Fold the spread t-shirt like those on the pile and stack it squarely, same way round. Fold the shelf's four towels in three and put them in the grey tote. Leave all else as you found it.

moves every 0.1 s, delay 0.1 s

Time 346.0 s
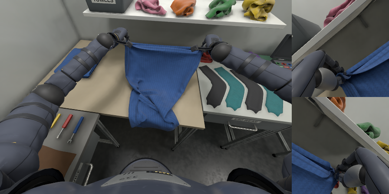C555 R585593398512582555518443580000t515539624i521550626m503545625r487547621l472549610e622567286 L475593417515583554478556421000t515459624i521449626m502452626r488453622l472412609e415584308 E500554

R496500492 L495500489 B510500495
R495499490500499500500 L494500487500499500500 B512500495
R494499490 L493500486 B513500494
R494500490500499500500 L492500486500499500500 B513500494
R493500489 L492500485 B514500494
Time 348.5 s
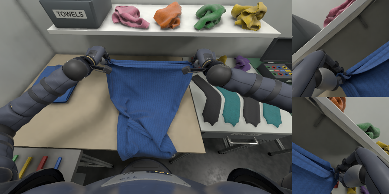C555 R564594368506582557508443582000t515539624i521550626m503545625r487547621l472549610e628568277 L453594374509582556487557418000t515459624i521449626m502452626r488453622l472412609e383590279 E500554

R495500492 L494499488 B509500495
R496499492500499500500 L495499489500499500500 B509500496
R495499494 L495500491 B508500497
R496500496 L495501493500499501500 B507500498
R496500496500499500500 L496500494500499501500 B505500498
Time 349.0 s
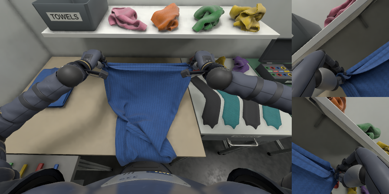C555 R561594364505582556507443582000t515539624i521550626m503545625r487547621l472549610e628568276 L449594367508582556489557418000t515459624i521449626m502452626r488453622l472412609e379588273 E500554

R497500497 L497499494 B504500498
R499500498 L498499495
R499499499 L498500497 B501500500
R498499500 L497500498500499500500
Le498496500
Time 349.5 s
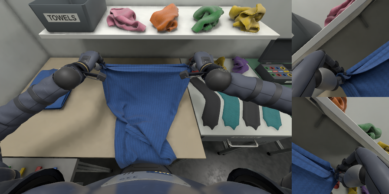C555 R560594363504583556506444582000t515539624i521550626m503545625r487547621l472549610e628568276 L448594365507582556490557418000t515459624i521449626m502452626r488453622l472412609e378588271 E500554

R500500500
hold
hold
hold
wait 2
R500502504 L500502504
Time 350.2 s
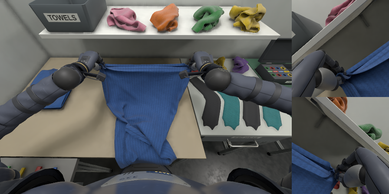C555 R559594363504582556506443582000t515539624i521550626m503545625r487547621l472549610e628568277 L447594364506582556490557418000t515459624i521449626m502452626r488453622l472412609e377586271 E500554

R500504510 L500505510
R500508517500499500500 L500508517500499500500
R500512523 L499512523500498500500
R500516527500498500500 L500515527
R500518530 L500517530500498500500
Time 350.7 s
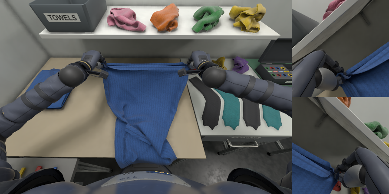C555 R559597369504583556506444582000t515539624i521550626m503545625r487547621l472549610e626570279 L447597371506583556492556418000t515459624i521449626m502452626r488453622l472412609e381589274 E500554

R501519531500498500500 L499519530
R500519530e490505512 L499520530501498501500
R500520529500499500500 L499520529501498501500
R500521528501498499500 L500521528500498500500
R500523527 L500522527500498500500e516506513
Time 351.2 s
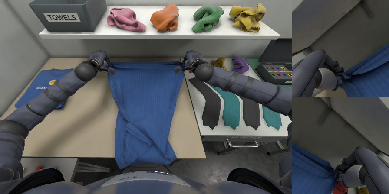C555 R559607385502583556503444583000t515539624i521550626m503545625r487547621l472549610e620574286 L448607387504582556494557418000t515459624i521449626m502452626r488453622l472412609e389596282 E500554

R501523527500500500500 L499522526
R500524527 L499523526501498500500
R500525526 L499525526500498500500
R500527525 L499526525500498500500
R500527524e480512512 L499526524501498500500
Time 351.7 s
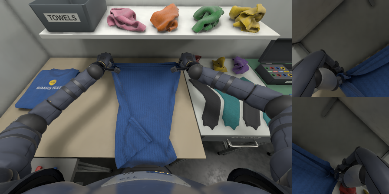C555 R559620400501583556502444583000t515539624i521550626m503545625r487547621l472549610e611581293 L448620402503583556497556417000t515459624i521449626m502452626r488453622l472412609e399600288 E500554

R500527524e478511512 L499526523501498500500
R500526523e477512511 L499526522
R500525520e477513509 L499524520
R500523517e478512508 L499522517
R500517512e482509506 L499516512
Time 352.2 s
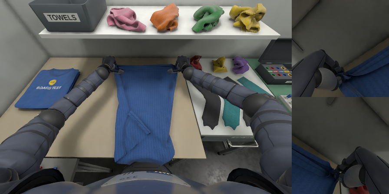C555 R559634412501583556502444583000t515539624i521550626m503545625r487547621l472549610e599587299 L448634414501582557498557418000t515459624i521449626m502452626r488453622l472412609e412603294 E500554

R500511508e487506504 L500511507
R501505503e494503502 L499505503
R501502500e499501500
hold
hold
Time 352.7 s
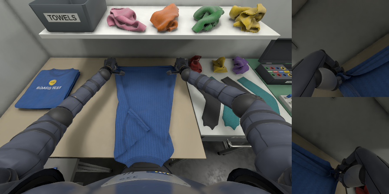C555 R559640416501583556502444583000t515539624i521550626m503545625r487547621l472549610e594590301 L447640418501582557498557418000t515459624i521449626m502452626r488453622l472412609e417604297 E500554

hold
L500500500
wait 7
R500495497 L499495496
R500490492 L499490492
R501483485 L500483486
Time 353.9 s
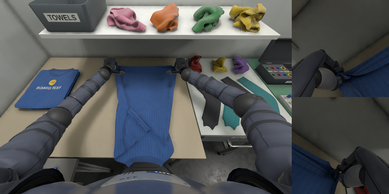C555 R559639415501583556502444583000t515539624i521550626m503545625r487547621l472549610e594590300 L447639417501582557499557418000t515459624i521449626m502452626r488453622l472412609e416604296 E500554

R501478480 L501477480
R501474475 L501473475499500501500
R501471472e528485487 L501471473e473493487
R502470471e527483486 L501471472e475492488
R502471470e525484486 L501472471e478493487
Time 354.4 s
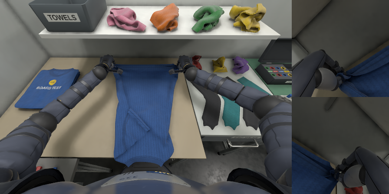C555 R559625403501582557502443582000t515539624i521550626m503545625r487547621l472549610e607584295 L448625405501583557498557418000t515459624i521449626m502452626r488453622l472412609e405602290 E500554

R502473469e523486485 L502473471e480493487
R502473469e521486485 L502475470
R503474468499500500500e520484485 L502476469500502500500
R503476466497500500500e520484483 L503477467500503500500
R504476464497500500500 L503478465500503500500
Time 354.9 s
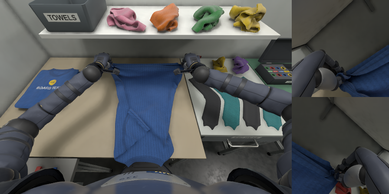C555 R560611386501583556502444583000t515539624i521550626m503545625r487547621l472549610e619577286 L449611389502582557497557418000t515459624i521449626m502452626r488453622l472412609e393599283 E500554

R505477462497500500500 L504478464499503500500
R506478462497500500500 L504479465499503500500
R506477463497500499500 L505480466500503500500
R506477466496500499500 L506481469500502500500
R506475470 L506482473500502501500
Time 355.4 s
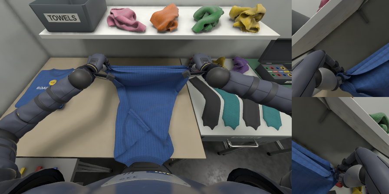C555 R563599366502586551502449586000t515540624i521550626m503545625r487547621l472549610e628570276 L451600370505582556493557418000t515459624i521449626m502452626r488453622l472412609e384594276 E500554

R507473476497500500500 L507484478499503500500e492490498
R508471481497500500500e510481485 L508485483499503500500e494491501
R509468484e509480485 L510486487500502500500e500495505
R511465486498499500500 L512486488
R512463488 L515487489500501500500
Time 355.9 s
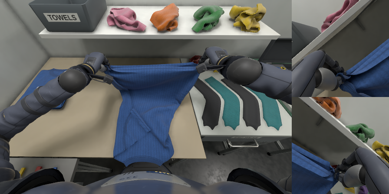C555 R566586355502588548502452588000t515540624i521550626m503545625r487547621l472549610e634560267 L455593360507583556489556418000t515459624i521449626m502452626r488453622l472412609e381590275 E500554

R513461489498500500500 L517487490500502500500
R513460490 L517489492
R512459491498500500500 L516489493500501501500
R509459491 L515488493500502501500
R506458491499500500500 L515487494500502500500
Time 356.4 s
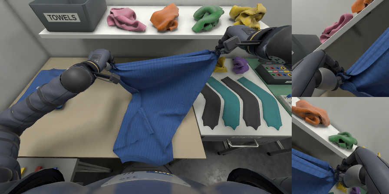C555 R573562348501589545502455589000t515540624i521550626m503545625r487547621l472549610e636553260 L465585355508583556487556419000t515459624i521449626m502452626r488453622l472412609e386592281 E500554

R503459491501500500500 L513488495
R501460491502499500500 L511488495501500500500
R499461491504498500500 L510487496
R498461491505498500500e498487502 L509487496502500500500
R497461491505499500500e497486505 L509487496
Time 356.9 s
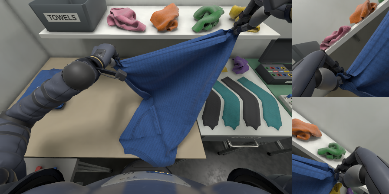C555 R574541343500588548501452588000t515540624i521550626m503545625r487547621l472549610e636548262 L471578352509582557486557419000t515459624i521449626m502452626r488453622l472412609e392591289 E500554

R495460492505498500500 L509487496502500499500
R494463494505498500500 L507488497
R495468495504499500500 L506489498501500500500
R496477496503499500500 L504492499
R496484497 L502495500501500500500
